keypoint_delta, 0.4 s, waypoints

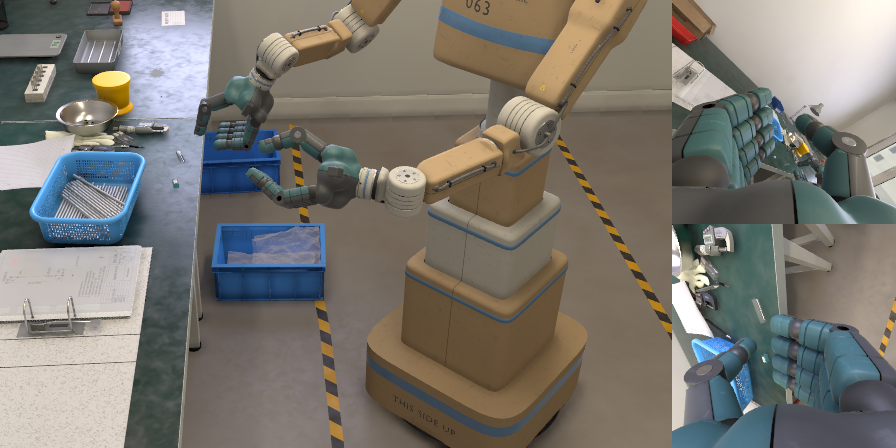R -260 1068 1936, -53 85 2, 85 53 -1, 24, tips 0 -55 180, 43 -6 168, 14 -6 168, -14 -6 168, -43 -6 168. L -114 869 1477, -97 -8 23, 20 -80 57, 32, tips 0 31 181, 43 -27 184, 14 -27 184, -14 -27 184, -43 -27 184. Camera 1905, 1 56 83, 100 -2 0

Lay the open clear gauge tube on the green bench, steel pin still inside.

done
